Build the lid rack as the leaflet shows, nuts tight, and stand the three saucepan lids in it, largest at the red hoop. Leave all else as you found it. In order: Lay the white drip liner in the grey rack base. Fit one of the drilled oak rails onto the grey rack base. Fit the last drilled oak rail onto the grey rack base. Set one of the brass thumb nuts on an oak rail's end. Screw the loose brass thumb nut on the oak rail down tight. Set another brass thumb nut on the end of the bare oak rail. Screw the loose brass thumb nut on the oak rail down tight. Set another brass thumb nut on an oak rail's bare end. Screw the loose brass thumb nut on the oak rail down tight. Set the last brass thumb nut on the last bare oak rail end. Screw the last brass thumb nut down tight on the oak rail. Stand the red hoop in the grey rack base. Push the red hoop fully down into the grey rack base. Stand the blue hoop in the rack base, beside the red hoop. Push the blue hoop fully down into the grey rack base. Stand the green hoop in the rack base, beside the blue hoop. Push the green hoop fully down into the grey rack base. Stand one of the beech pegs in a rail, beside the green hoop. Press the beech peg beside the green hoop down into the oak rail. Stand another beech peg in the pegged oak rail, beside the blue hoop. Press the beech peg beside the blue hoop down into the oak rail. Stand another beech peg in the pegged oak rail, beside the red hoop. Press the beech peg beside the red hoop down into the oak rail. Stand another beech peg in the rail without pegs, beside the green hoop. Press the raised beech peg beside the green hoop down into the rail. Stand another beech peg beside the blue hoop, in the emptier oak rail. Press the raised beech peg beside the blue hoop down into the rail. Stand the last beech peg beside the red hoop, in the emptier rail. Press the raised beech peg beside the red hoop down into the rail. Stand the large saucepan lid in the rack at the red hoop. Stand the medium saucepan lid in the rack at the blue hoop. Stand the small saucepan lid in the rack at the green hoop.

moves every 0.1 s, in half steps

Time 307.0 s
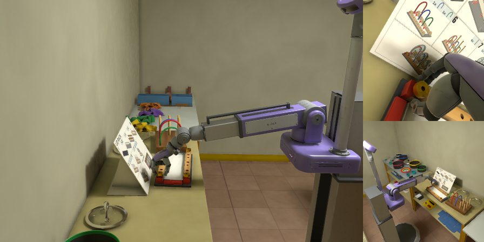C517 R476693642501600501401501515038t515521622i524574623m507574623r492530577l482532569e528638646

R500496504496388502500
R500496504496388500500
R500496502496384500500
R498496502496382500500
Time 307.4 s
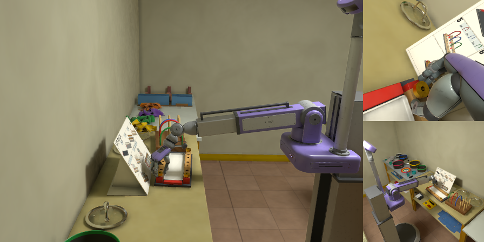C517 R476693643500600502424501435038t515521622i524574623m507574623r492531578l482532570e520638662

R498498502496380500500
R498498502498382498500
R500496502498382498500
R500496502498384498500
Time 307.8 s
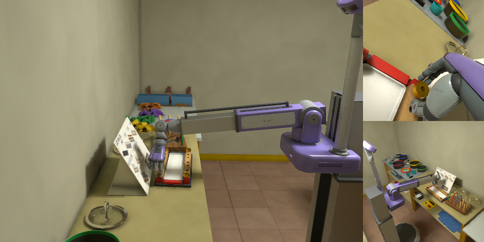C517 R476693643499600501484501401038t515521622i524574623m507574623r492531578l482532570e499638669

R500496500498382498500
R498496500500402496500
R500496500500444496500
R502496500
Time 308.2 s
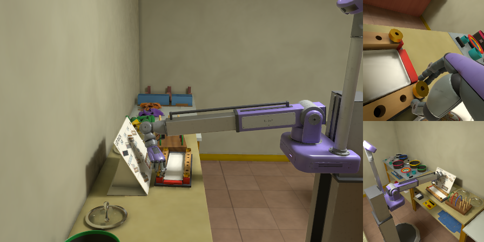C517 R475693643499600500555501416038t515521622i524574623m507574623r492531578l482532570e482639663

hold
hold
R502498500t500501500i500499500m499499500
R504498498t500504500i500496500m499495500
Rt500508500i500492500m500495500
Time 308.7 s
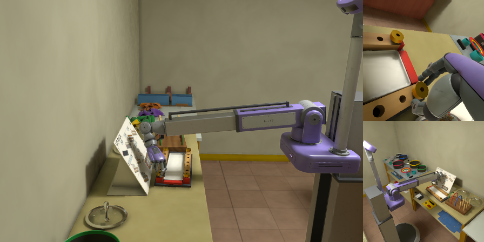C517 R476692643500600500556500417035t515522622i524572623m506572623r492531578l482532571e482639663

R502498500t500509500i500496500m500495500
Rt500500501i500495500m500495500
Rt500497500i500496500m500495500
Rt500504499i500498500m500499500r500500499
